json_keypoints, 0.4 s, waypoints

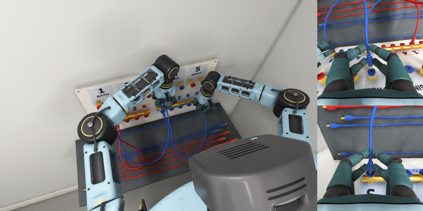R 524 -252 148, 2 0 -100, 0 100 0, 3, tips 19 -9 132, 19 10 132, -19 12 129, -19 -11 129. L 501 -22 314, 3 0 -100, 11 99 1, 3, tips 19 4 131, 19 -15 130, -19 -13 130, -19 11 130. Base. Camera 53 144 970, 55 -17 -82, -29 -96 1
{"right": {"points": [522.3, -252.3, 268.2, 524.4, -263.7, 148.3, 524.3, -241.0, 148.2], "thumb": [18.6, -8.9, 131.9], "index": [18.6, 10.0, 132.1], "middle": [-18.6, 11.9, 129.2], "ring": [-18.6, -11.0, 128.8]}, "left": {"points": [496.8, -22.5, 433.6, 502.3, -10.6, 313.7, 499.7, -33.5, 313.5], "thumb": [18.8, 4.3, 130.8], "index": [18.6, -14.9, 130.5], "middle": [-18.6, -12.7, 130.2], "ring": [-18.6, 11.3, 129.9]}, "base": [0.0, 0.0, 0.000]}

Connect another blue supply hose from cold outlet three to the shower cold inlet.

{"right": {"points": [536.1, -252.4, 266.0, 538.7, -262.4, 146.1, 538.6, -242.4, 146.1], "thumb": [18.7, 25.1, 106.9], "index": [18.6, -37.0, 90.1], "middle": [-18.6, -27.1, 98.2], "ring": [-18.6, 28.0, 97.8]}, "left": {"points": [498.4, -22.4, 433.0, 503.5, -12.0, 313.2, 501.2, -31.9, 313.0], "thumb": [18.8, -18.1, 116.8], "index": [18.6, 18.4, 111.6], "middle": [-18.6, 18.3, 111.3], "ring": [-18.6, -19.0, 111.2]}, "base": [0.1, 0.0, 0.000]}
